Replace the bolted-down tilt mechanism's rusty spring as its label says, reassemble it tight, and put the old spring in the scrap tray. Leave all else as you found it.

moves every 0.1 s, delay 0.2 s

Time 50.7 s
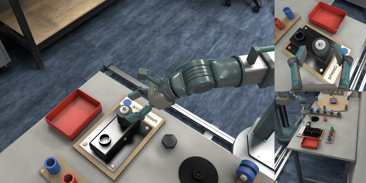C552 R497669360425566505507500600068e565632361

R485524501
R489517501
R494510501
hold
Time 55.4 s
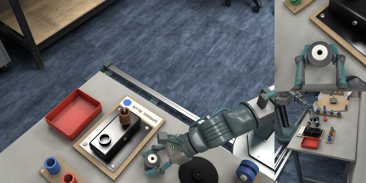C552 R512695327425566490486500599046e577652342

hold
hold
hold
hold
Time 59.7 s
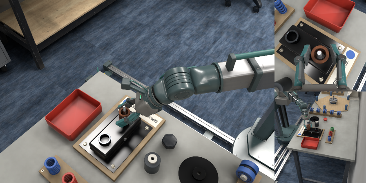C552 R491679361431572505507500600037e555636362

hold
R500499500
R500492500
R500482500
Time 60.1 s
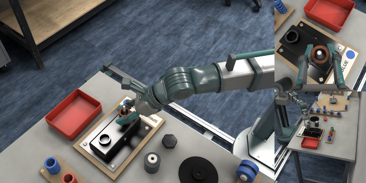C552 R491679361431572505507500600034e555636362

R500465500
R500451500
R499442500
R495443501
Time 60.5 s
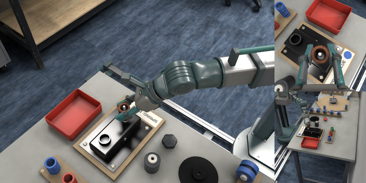C552 R491668361431572505507500600034e555627362

R480459505501501501500
R464480510500502501500
R453504513500503500500
R449520515500503500500
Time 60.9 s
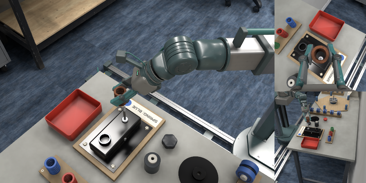C552 R485653362431572506508500600034e549615363

R449530515500503500500
R449533514500503500500
R450533514
R451533514500502500500
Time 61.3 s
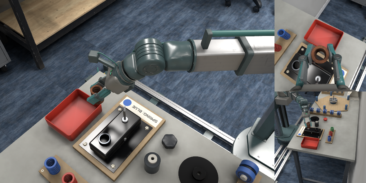C552 R466661368431572508512500599034e531622366

R457532513500502500500
R464529510
R476523507
R486516504
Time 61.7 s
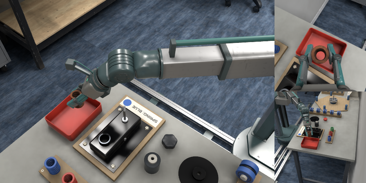C552 R450673372432572509514500599034e514632369

R494508502
hold
R500500500
hold
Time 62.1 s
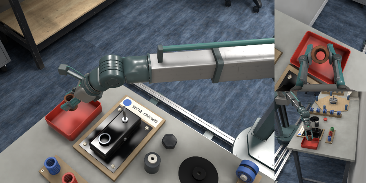C552 R447677373431572510514500599034e510635370

hold
R501506500
R501514500
R500524501
R500530500500501500500
R500529500
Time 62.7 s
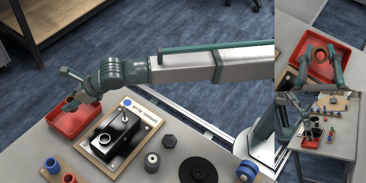C552 R447682373431572510514500599034e511639370

R500523500
R501516500
R501511500
R500506500
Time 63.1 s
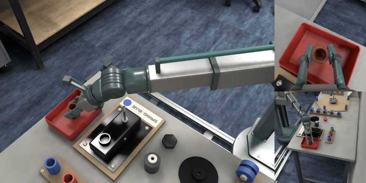C552 R447691374432572510515500599034e510647369

hold
R500501500
hold
hold
R500501500500500500520
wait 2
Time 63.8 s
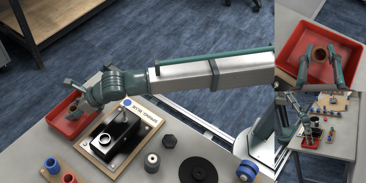C552 R447692374431572510515500599034e511648369

hold
hold
hold
R501496500
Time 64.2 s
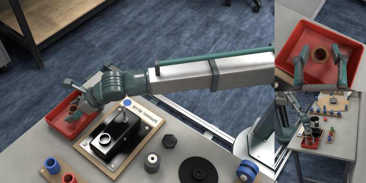C552 R447693374431572510515500599054e511649369

R504490500
R509477499
R514463497500499500500
R516454490500499501503
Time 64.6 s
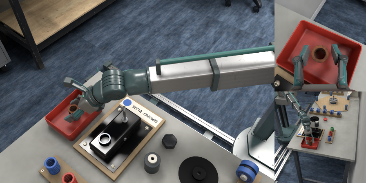C552 R448691374431572510515500599054e511648369

R516454480500498501500
R510464466501498501500
R502480453501497502500
R495495445501497503500
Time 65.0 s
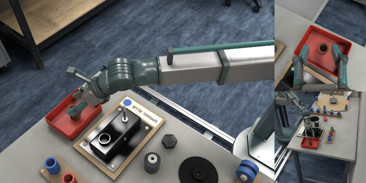C552 R453673367431571509513500599057e518632364

R491503441500497503500
R490506441500497503500
R490507441500497503500
R491507445500497503500
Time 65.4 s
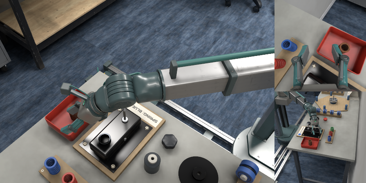C552 R451673347428569507509500600057e516633348

R492507450500497503500
R494505461
R496504473500498502500
R497502484
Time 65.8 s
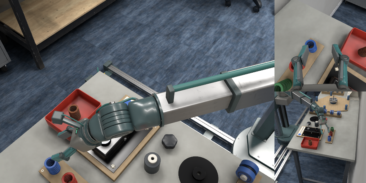C552 R448675328425566505506499600057e514636333

hold
hold
hold
hold
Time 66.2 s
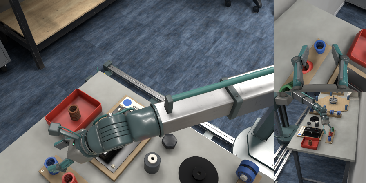C552 R447676324425566504505499600057e514637329

R495508500500500500495
R489517500
R482529500
R478534500
R481531500
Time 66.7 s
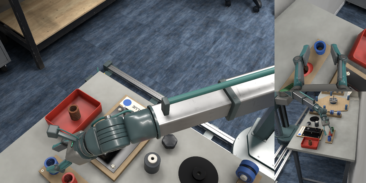C552 R444681324425566504505499600052e510642329

R486522500
R493512501
hold
hold
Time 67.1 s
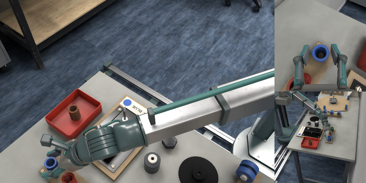C552 R438690324425566504505499600052e505650329

hold
R500500500499500500470
hold
hold
hold
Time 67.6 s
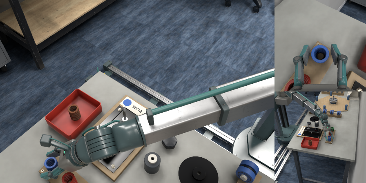C552 R438690325425566504505500600052e504650329

hold
hold
R500498500
R500491500
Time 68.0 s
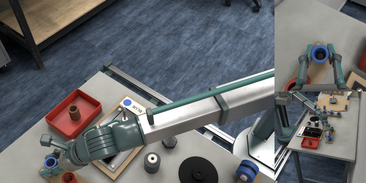C552 R438690325425566504505500600034e504650330

R500481500
R502464501
R505451503
R515447510
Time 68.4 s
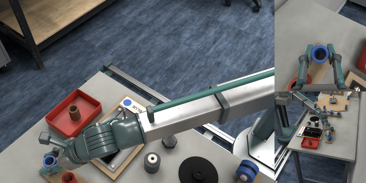C552 R438684325425566504505500600034e505645330

R526452518
R538463527
R546474532
R550481534
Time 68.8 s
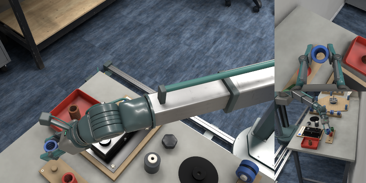C552 R446667330425566504505500600034e513629335

R551483535
R551483536
R551483535
R550484535500501500500
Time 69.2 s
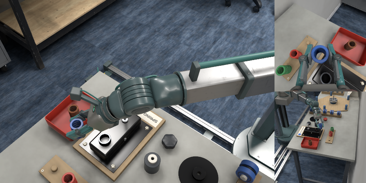C552 R464660343425566503505500600034e532624346

R549484535
R546487532
R541492529501501500500
R529498520
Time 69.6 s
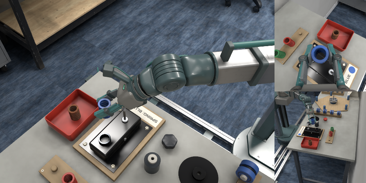C552 R482655355425566504506501600034e550619357

R518502513500501500500
R508503506
hold
hold
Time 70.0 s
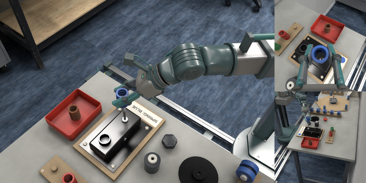C552 R491654361425565505507500600034e558619362

hold
R500507500
R500516500
R500529500
R500538500
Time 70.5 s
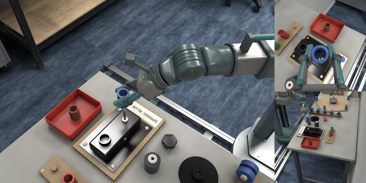C552 R491657361425565505507500600034e558621362

R501541500
R501540500
R501532500
R500524500
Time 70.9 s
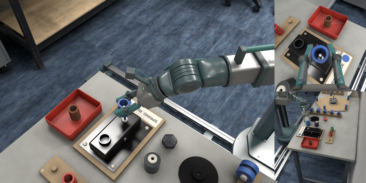C552 R491671361424565505507500600034e558633362

R500516500
R501512500
R500507500
hold
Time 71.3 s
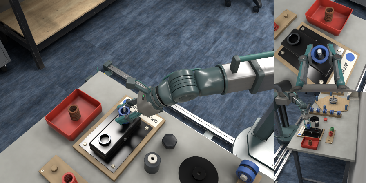C552 R491678361425565505507500600034e558639362

R500501500
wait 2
R500501500500501499518
hold
R500501500500500500500
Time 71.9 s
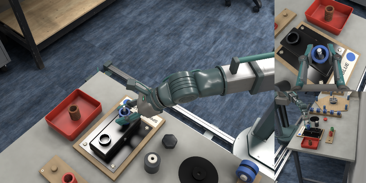C552 R491679361425566505507500600034e558639362

hold
hold
hold
R503496500
